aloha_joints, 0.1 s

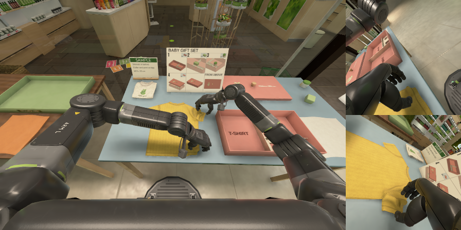R joints 44 39 -44 86 72 -65 -30, 521 -186 62, 0 1 -100, 55 84 0, 45, tips 15 17 124, 21 77 126, 4 77 125, -12 78 121, -28 79 109. L joints 73 13 -101 107 65 -44 7, 283 -123 60, 0 0 -100, 4 100 0, 46, tips 15 -16 124, 21 -77 125, 4 -77 125, -13 -78 121, -27 -80 109. Torso joints 329. Base. Head 0 52. Camera 75 -1 615, 60 0 -80, 0 -100 0
[1.283, 0.230, -1.770, 1.871, 1.130, -0.771, 0.123, 0.48, 0.015, -0.016, 0.124, 0.021, -0.077, 0.125, 0.004, -0.077, 0.125, -0.013, -0.078, 0.121, -0.027, -0.080, 0.109, 0.767, 0.673, -0.759, 1.493, 1.256, -1.134, -0.527, 0.47, 0.015, 0.017, 0.124, 0.021, 0.077, 0.126, 0.004, 0.077, 0.125, -0.012, 0.078, 0.121, -0.028, 0.079, 0.109, 0.329, 0.000, 0.000, 0.000, -0.002, 0.909]

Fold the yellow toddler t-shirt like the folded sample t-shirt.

[1.285, 0.228, -1.771, 1.868, 1.138, -0.770, 0.114, 0.48, 0.015, -0.016, 0.124, 0.021, -0.077, 0.125, 0.004, -0.077, 0.125, -0.013, -0.078, 0.121, -0.027, -0.080, 0.109, 0.767, 0.673, -0.759, 1.493, 1.255, -1.134, -0.525, 0.47, 0.015, 0.017, 0.124, 0.021, 0.077, 0.126, 0.004, 0.077, 0.125, -0.012, 0.078, 0.121, -0.028, 0.079, 0.109, 0.329, 0.000, 0.000, 0.000, -0.001, 0.909]
